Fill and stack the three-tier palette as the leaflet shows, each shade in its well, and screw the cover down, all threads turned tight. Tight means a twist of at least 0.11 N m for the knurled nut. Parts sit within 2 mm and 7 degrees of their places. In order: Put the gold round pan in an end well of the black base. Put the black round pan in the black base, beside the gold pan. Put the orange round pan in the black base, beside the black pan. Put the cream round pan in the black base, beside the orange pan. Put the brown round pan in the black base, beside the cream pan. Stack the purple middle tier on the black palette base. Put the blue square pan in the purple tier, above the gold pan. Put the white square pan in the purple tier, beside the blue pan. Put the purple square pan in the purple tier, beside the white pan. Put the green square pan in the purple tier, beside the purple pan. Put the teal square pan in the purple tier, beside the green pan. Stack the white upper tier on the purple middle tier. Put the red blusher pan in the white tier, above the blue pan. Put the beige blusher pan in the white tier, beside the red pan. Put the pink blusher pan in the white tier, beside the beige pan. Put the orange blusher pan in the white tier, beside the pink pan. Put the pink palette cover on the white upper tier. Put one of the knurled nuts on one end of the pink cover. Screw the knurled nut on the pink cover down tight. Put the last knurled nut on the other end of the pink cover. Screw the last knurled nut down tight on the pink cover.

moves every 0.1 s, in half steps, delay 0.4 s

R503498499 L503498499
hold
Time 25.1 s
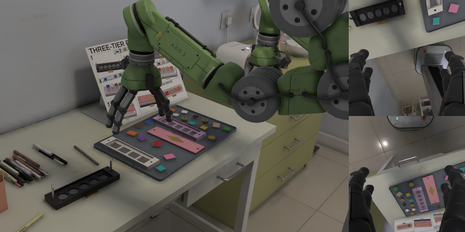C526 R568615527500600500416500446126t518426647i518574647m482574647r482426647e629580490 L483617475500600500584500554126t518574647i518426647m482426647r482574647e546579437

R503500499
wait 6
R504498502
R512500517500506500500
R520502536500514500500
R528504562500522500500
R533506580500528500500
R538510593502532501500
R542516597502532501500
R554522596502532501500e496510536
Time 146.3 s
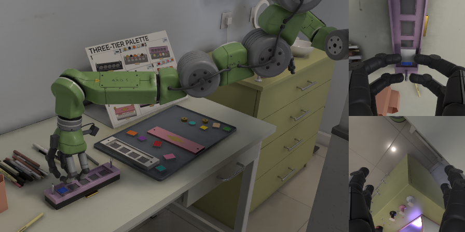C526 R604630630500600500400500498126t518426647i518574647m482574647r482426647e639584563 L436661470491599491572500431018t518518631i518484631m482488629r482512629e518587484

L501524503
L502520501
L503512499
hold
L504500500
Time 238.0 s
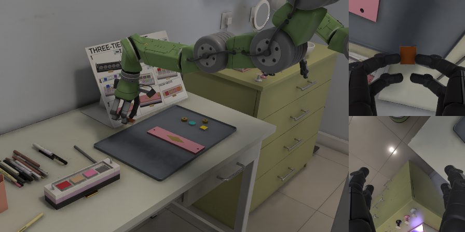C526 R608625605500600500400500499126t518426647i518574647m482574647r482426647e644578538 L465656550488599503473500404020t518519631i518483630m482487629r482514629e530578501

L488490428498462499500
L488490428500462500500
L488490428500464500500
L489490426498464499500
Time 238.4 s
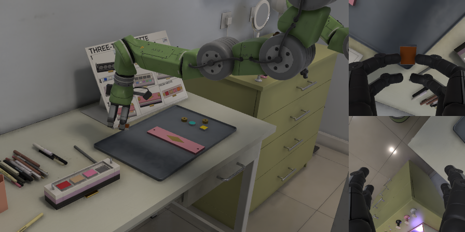C526 R608625605500600500400500499126t518426647i518574647m482574647r482426647e644578539 L461654535488599500500500400020t518519631i518483630m482487629r482514629e532579493

L489488426497462501500
L490490427497462501500
L489490429500462500500
L491490430500464500500
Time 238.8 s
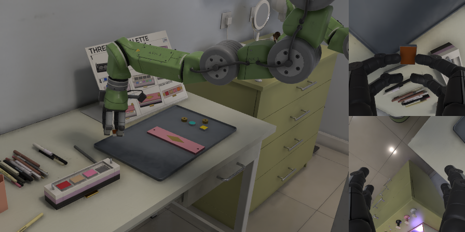C526 R608625605500600500400500499126t518426647i518574647m482574647r482426647e644578539 L458652518489599497530500405020t518519631i518483630m482487629r482514629e533580485

L491490430500464500500
L491496430500464500500
L491510436498472499500
L493524446497482501500
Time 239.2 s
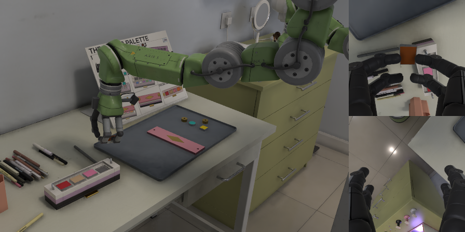C526 R608625605500600500400500499126t518426647i518574647m482574647r482426647e644578539 L456650505490599494552500415020t518519631i518483630m482487629r482514629e533579481

L497532468499490502500
L502534487
L503520499
hold
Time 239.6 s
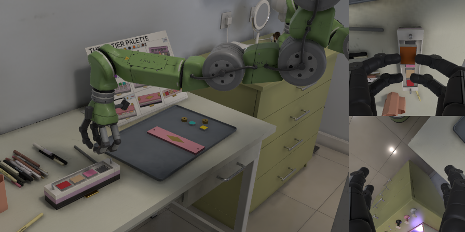C526 R608625605500600500400500499126t518426647i518574647m482574647r482426647e643578539 L454651491492599491570499429020t518519631i518483630m482487629r482514629e533579476

L502498501
hold
L503500499
L501510498
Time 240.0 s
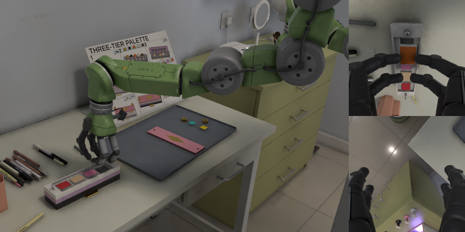C526 R608625605500600500400500499126t518426647i518574647m482574647r482426647e643578539 L453657488492599491572500431020t518519631i518483630m482487629r482514629e532581475

L500522500500498500500
L500528500
L500526500
L500520500
L502514501
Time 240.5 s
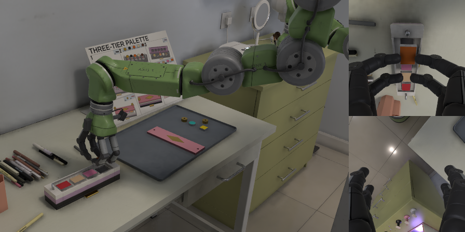C526 R608625605500600500400500499126t518426647i518574647m482574647r482426647e643578539 L453659488492599491572500431020t518519631i518483630m482487629r482514629e531582475

hold
hold
hold
Lt500498499i500502500
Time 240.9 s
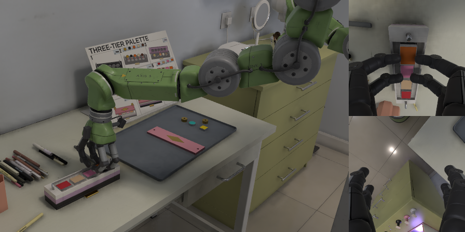C526 R608625605500600500400500499126t518426647i518574647m482574647r482426647e643578539 L453664488492599491573500431020t518519631i518483630m482487629r482514629e530583476

L501498498t500501500i500501500
Li500499500m500499500r500501500
Lt500502500i500498500m500498500r500502500
Lt500503500i500496500m500494501r500506501
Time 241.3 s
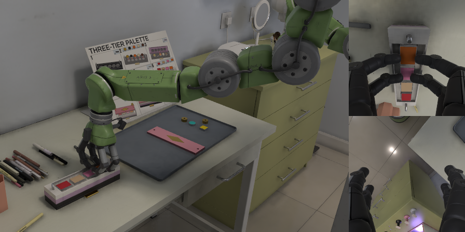C526 R608625605500600500400500499126t518426647i518574647m482574647r482426647e644578539 L453665488492599491573500431020t518519631i518483631m482487629r482514629e530583476

Lt500501500m500494501r500506501
hold
hold
L503492499i500499500
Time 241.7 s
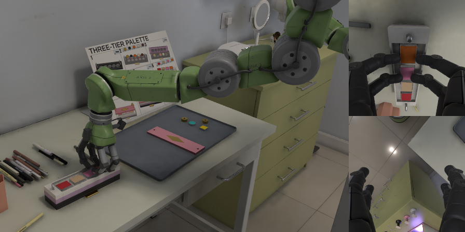C526 R608625605500600500400500499126t518426647i518574647m482574647r482426647e643578539 L453665488492599491573500431022t518521631i518482631m482485629r482515629e530583476

L503482499
L503468499
L502458501m500499501
L502458501
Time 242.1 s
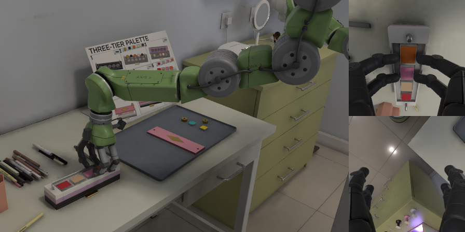C526 R608625605500600500400500499126t518426647i518574647m482574647r482426647e643578539 L453664488492599491573500431025t518521631i518480631m482480630r482520630e530583475

L503468499
L501480498r500501500
hold
hold
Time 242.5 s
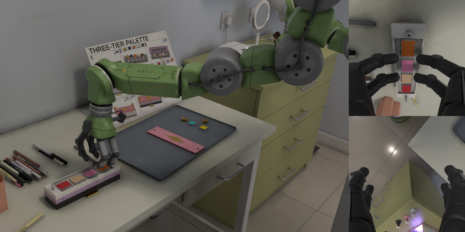C526 R608625605500600500400500499126t518426647i518574647m482574647r482426647e643578539 L453658488491599491573500431026t518521631i518479631m482480630r482520630e532581475

hold
hold
L510484507500502500500t500502500i500497500m500497500r500503500
L517470515500506500500t500508500i500492500m500491500r500508500
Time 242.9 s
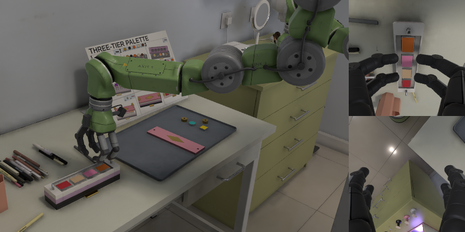C526 R608625605500600500400500499126t518426647i518574647m482574647r482426647e643578539 L453655488492599491573500431026t518521631i518479631m482479631r482521630e532580475

L529472527501516498500t500512503i500487504m500486504r500513504
L540482537501526498500t500514508i500485509m500485509r500515509
L549492545502534496500t500510508
L553500547502538496500m500495504
L554504550502538496500i500499501
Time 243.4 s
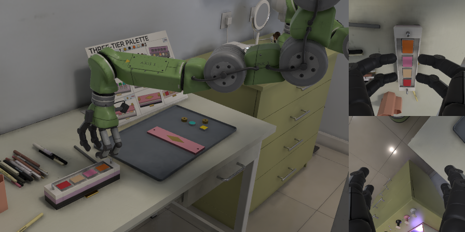C526 R608625605500600500400500499126t518426647i518574647m482574647r482426647e643578539 L456651491491599492569500427040t518528631i518472632m482472632r482528631e535579476

L556504551502538496500
L553502552502538496500
L554502550502538496500
L554502550502538496500
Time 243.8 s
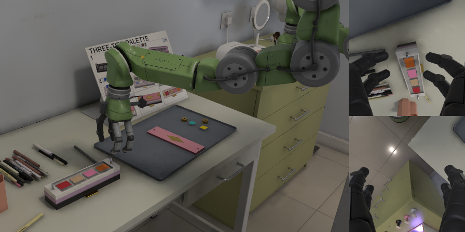C526 R608625605500600500400500499126t518426647i518574647m482574647r482426647e643578539 L465650500491599494551499414061t518538639i518461640m482462639r482539639e541581476

L556504551503538495500
L553502552503538495500
L551502551502538496500
L554504550500538496500
